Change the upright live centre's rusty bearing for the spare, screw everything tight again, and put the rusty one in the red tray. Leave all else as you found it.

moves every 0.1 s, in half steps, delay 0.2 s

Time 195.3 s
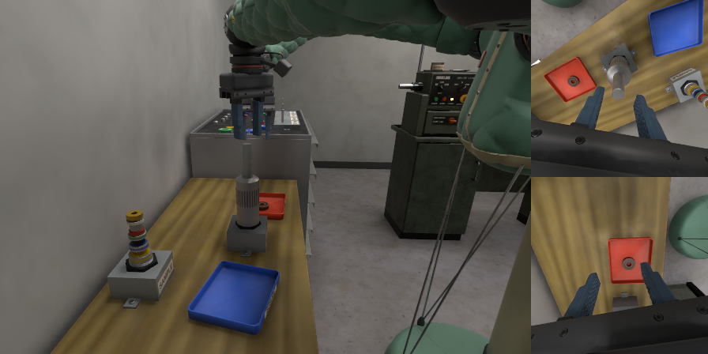C520 R492554481500600500600500508058e566455575 L492534412499600501430500429055e540480296

L536496433500486500500
L526498456500490500500
L514498480
hold
hold
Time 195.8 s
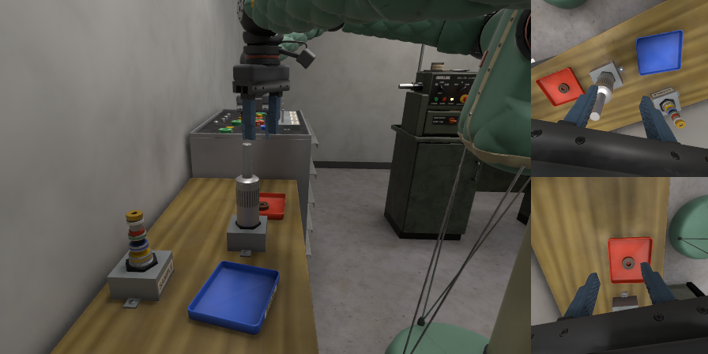C520 R492554481500600500600500508058e566455575 L498534399499600500436500423060e552480285

hold
hold
hold
hold
L504496501
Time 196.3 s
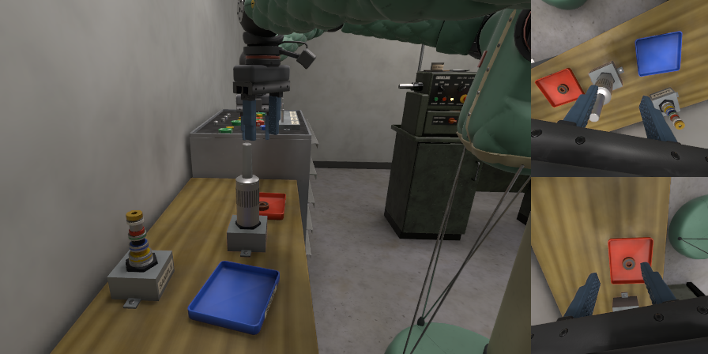C520 R492554481500600500600500508058e566455575 L498534399500600500436500423060e553480285

L504496501
hold
hold
hold
hold
hold
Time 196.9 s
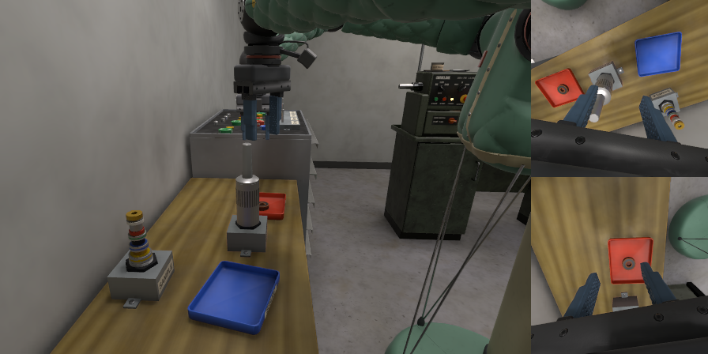C520 R492554481500600500600500508058e566455575 L498534399500600500436500423060e553480285

hold
hold
hold
hold
hold
